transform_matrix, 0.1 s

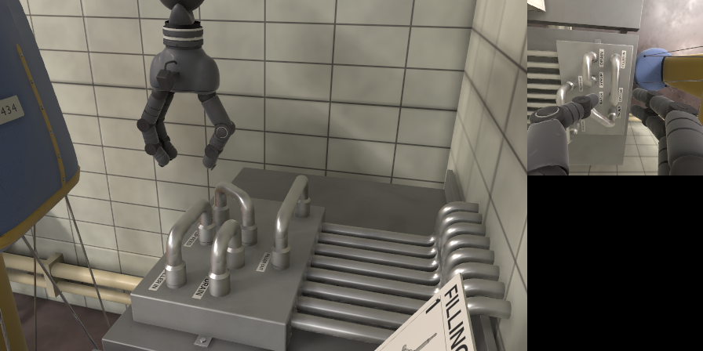R 511 -134 272, -3 1 -100, -98 19 4, 54, tips 0 -39 176, 15 38 178, -15 38 178. Camera 696 -840 550, -7 91 -40, 100 8 0
matrix: -0.193 -0.981 -0.034 0.511 -0.981 0.193 0.013 -0.134 -0.006 0.036 -0.999 0.272; gripper: 0.054; thumb: 0.000 -0.039 0.176; index: 0.015 0.038 0.178; middle: -0.015 0.038 0.178

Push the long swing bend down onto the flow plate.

done
